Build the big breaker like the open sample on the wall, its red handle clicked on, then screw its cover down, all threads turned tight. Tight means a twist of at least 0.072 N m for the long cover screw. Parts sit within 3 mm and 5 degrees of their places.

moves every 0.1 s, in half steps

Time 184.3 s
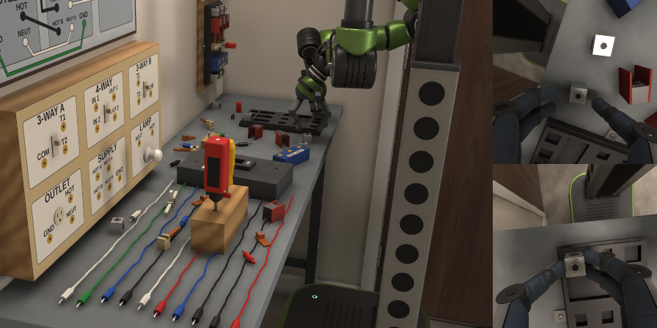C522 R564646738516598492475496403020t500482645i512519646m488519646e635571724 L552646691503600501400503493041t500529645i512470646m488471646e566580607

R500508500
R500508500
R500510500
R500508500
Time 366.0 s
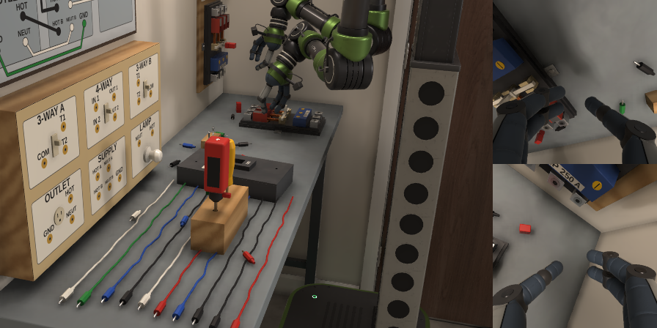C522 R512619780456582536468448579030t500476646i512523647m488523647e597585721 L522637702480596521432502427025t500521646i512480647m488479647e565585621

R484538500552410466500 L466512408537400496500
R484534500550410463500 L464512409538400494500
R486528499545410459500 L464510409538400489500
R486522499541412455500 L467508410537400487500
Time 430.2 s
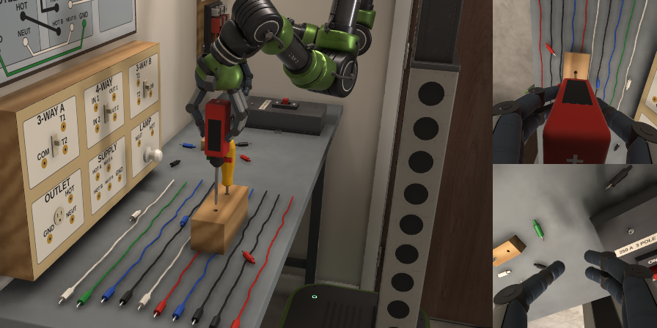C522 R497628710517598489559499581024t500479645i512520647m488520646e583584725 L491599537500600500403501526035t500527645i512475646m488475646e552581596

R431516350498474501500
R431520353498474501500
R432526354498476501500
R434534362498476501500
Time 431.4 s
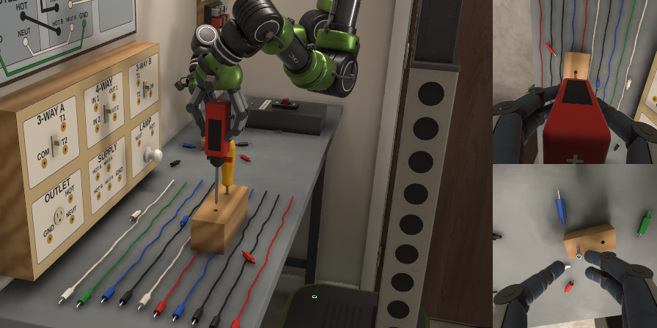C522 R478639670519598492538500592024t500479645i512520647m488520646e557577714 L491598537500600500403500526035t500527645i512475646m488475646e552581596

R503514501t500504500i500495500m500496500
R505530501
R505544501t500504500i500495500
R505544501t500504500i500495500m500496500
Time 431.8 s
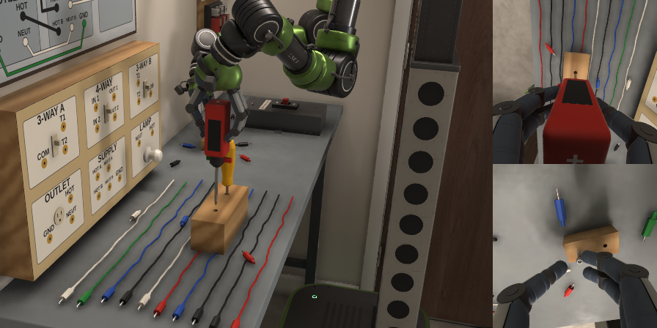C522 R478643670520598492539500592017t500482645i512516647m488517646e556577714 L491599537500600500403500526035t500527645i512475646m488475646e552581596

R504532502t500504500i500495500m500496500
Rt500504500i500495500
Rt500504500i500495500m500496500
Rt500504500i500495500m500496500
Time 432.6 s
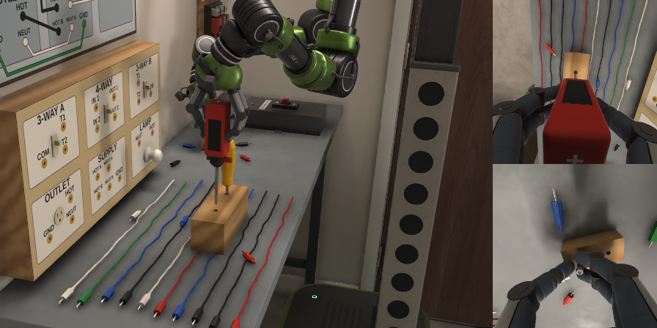C522 R478647670519598492539500592000t500492645i512508647m488508646e556577714 L491599537500600500403500526035t500527645i512475646m488475646e552581596

Rt500501500i500499500m500498500
Rt500502499i500497499
Rt500503498i500495499m500498499
hold
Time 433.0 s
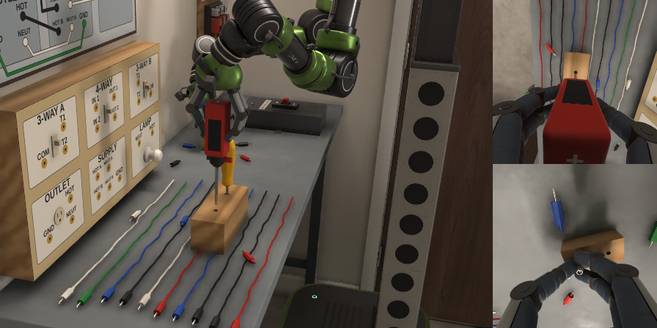C522 R478647670519598492539500592000t500495645i512508646m488506646e556577714 L491599537500600500403500526035t500527645i512475646m488475646e552581596

R503494501
R502486499m500499499
R503474498
R503462501t500503499i500496499m500498499
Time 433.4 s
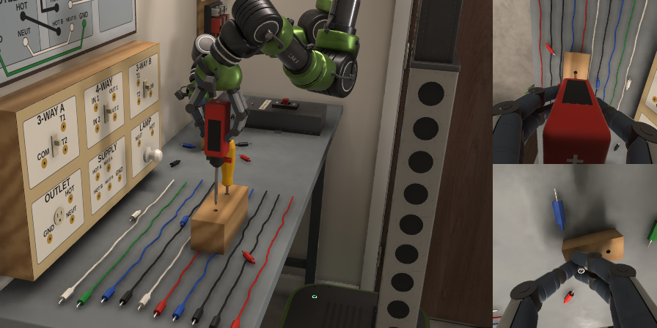C522 R478645670519598492539500592000t500495644i512505646m488506645e556577714 L491599537501600500403501526035t500527645i512475646m488475646e552581596

R504454502t500502500i500498499m500499500
R504450502t500501500
R504462502
hold
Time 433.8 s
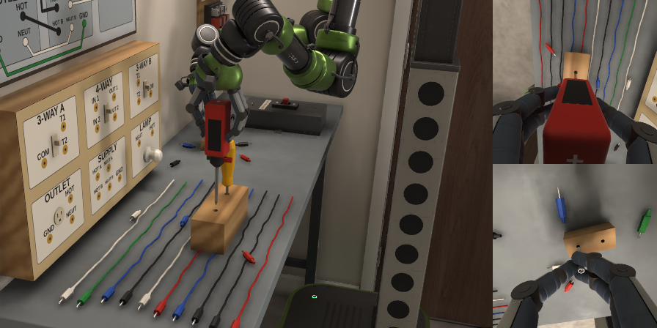C522 R478638670519598492539500592000t500495644i512505646m488506646e557577714 L491598537500600500403500526035t500527645i512475646m488475646e552581596

hold
hold
R512478509499490505500
R525462518497476511500
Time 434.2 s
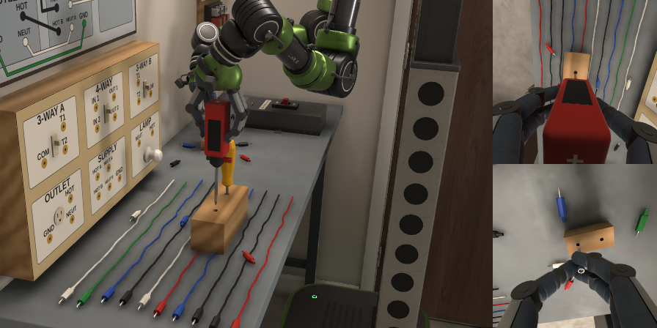C522 R478637670519598492538500593000t500495644i512505646m488506646e558577715 L491599537500600500403501526035t500527645i512475646m488475646e552581596

R551456535495452524500
R572466550494432534500t500502499
R590478561494416541500t500503499i500497499m500498499
R595488565498408543500i500496499m500497499
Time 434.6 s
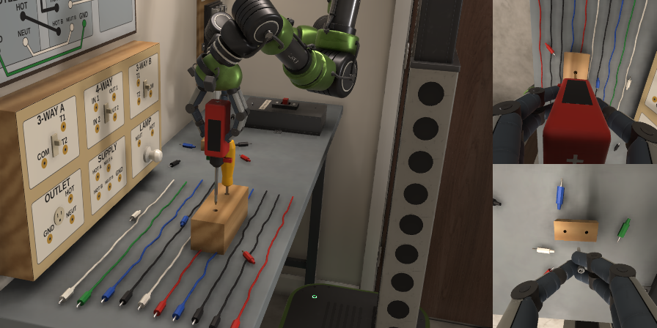C522 R487631677505600493505506600000t500496644i512505646m488506646e570582719 L491599537500600500403500526035t500527645i512475646m488475646e552581596

R597496565503406545500t500504498
R597500565509404546500t500505498i500495498m500496499
R598504567515406545500t500506497i500494497m500495498
R598504570519406544500
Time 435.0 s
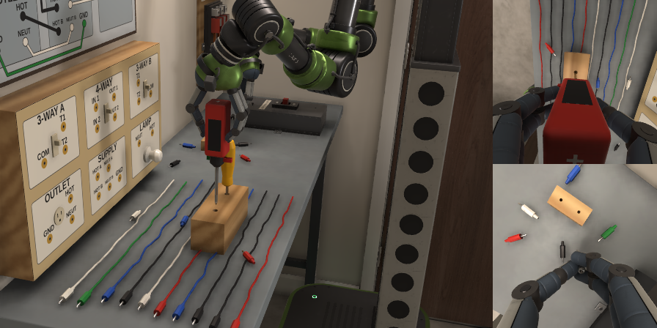C522 R502631688482598493452497588000t500497644i512504646m488505646e589585724 L491599537500600500403500526035t500527645i512475646m488475646e552581596

R598506570526406543500
R598504570531408540500i500495498
R598502570536408537500
R596500571540408532500
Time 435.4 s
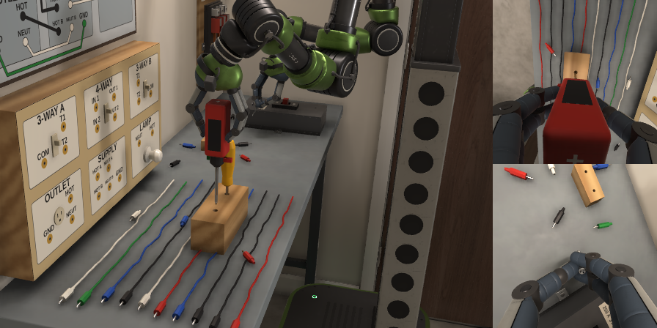C522 R518631699462592493419470550000t500497644i512503646m488504646e609583728 L491599537500600500403500526035t500527645i512475646m488475646e552581596

R594496572544408527500
R594492572547408521500
R592488573549408512500
R589484575551408504500
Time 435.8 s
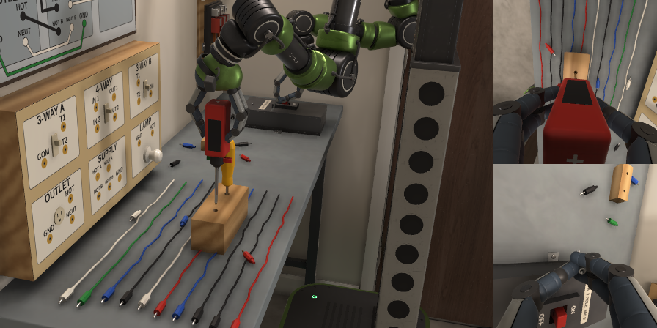C522 R533630711453588494412452494000t500497643i512503646m488504645e628578732 L491599537500600500403500526035t500527645i512475646m488475646e552581596

R586482574552408497500
R583478572552408490500
R579478569550408482500
R577478566549410477500
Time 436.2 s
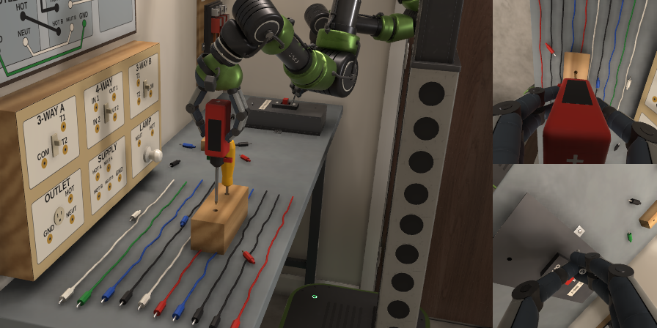C522 R547627722459591496429465439000t500497643i512503646m488504645e640571738 L491598537500600500403500526035t500527645i512475646m488475646e552581596

R574482565546410472500
R569490561543414470500
R556510551533430473500
R540526536523452479500
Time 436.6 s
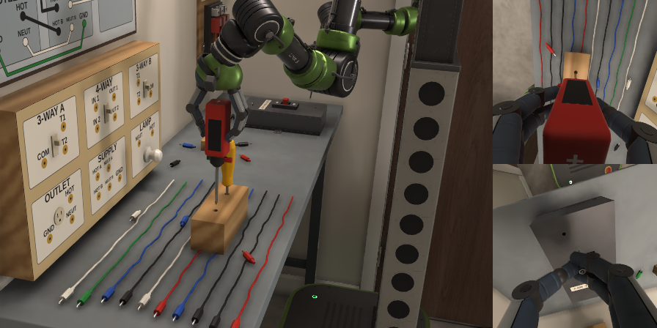C522 R558625732475597502465493407000t500497643i512503646m488504645e647565744 L491598537500600500403500526035t500527645i512475646m488475646e552581596

R524528521513474487500t500503499i500497499m500497499
R511518510506488494500t500501500i500499500m500499500
Rt500500501
hold
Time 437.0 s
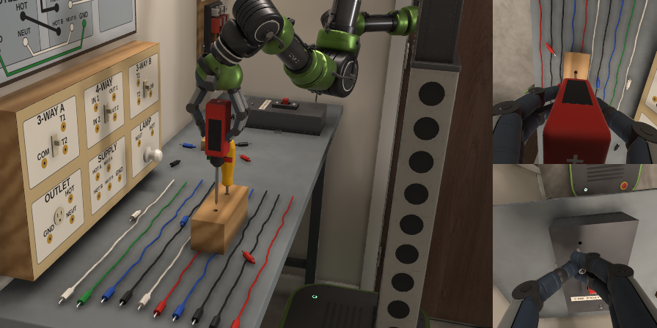C522 R561629735480598505476500403000t500497644i512503646m488505646e648564746 L491598537500600500403500526035t500527645i512475646m488475646e552581596

Rt500502499i500498499
Rt500503499i500497499m500497499
hold
hold
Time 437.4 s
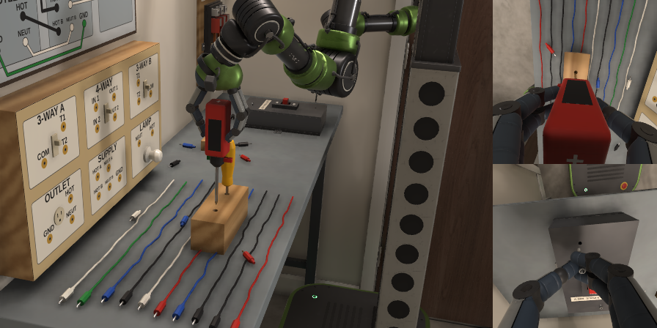C522 R561629735480598505476500403000t500497644i512503646m488505646e648564746 L491598537500600500403500526035t500527645i512475646m488475646e552581596

Rt500501500i500498500m500498500
R500500500
Ri500499499
Rt500499500m500499499
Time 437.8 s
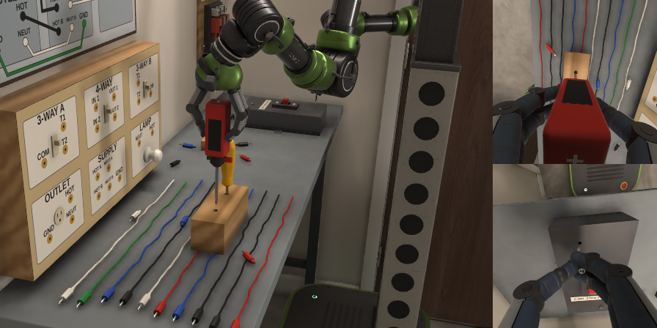C522 R561629735480598505476500403000t500497645i512503647m488505647e648564746 L491598537500600500403500526035t500527645i512475646m488475646e552581596

Ri500500499
Rt500501500i500499499
Rt500503499i500497499m500497499
Rt500504499m500496499
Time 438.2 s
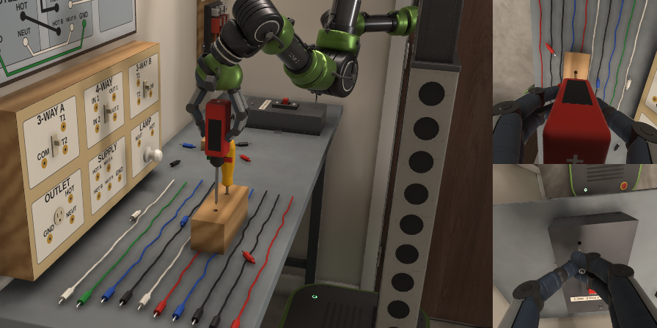C522 R561629735480598505476500403000t500497645i512504646m488505646e648564746 L491598537500600500403500526035t500527645i512475646m488475646e552581596

hold
Rt500501499i500498499m500498499
R501504502t500499500i500499500m500499500
R501510502
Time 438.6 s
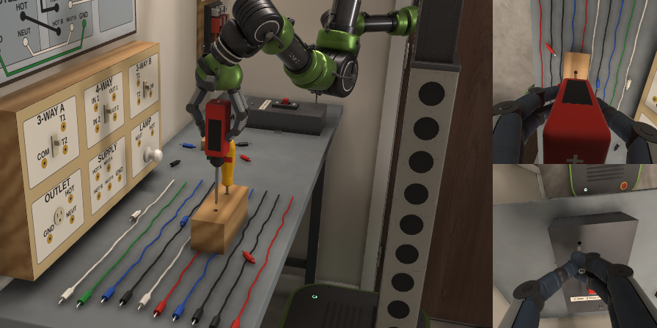C522 R561629735480598505476500403000t500496645i512503646m488505647e648564746 L491598537500600500403500526035t500527645i512475646m488475646e552581596

R501514502t500501500i500499499m500498499
R501518502
R501516502i500498499
R501516502t500502499m500498499
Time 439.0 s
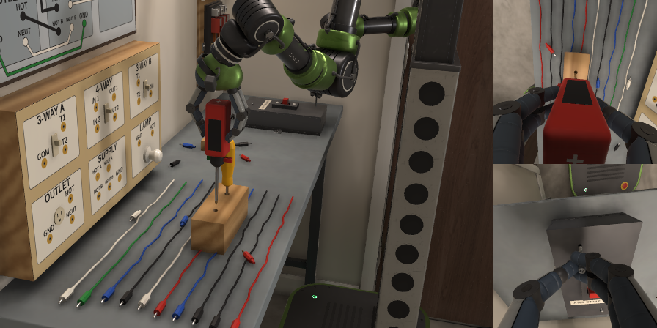C522 R561631735480598505476500403000t500496645i512504646m488504647e648564745 L491598537500600500403500526035t500527645i512475646m488475646e552581596

R501514502t500503499i500497499m500497499
R501514502
R503512501t500502499
R503510501t500500499i500499500m500499500
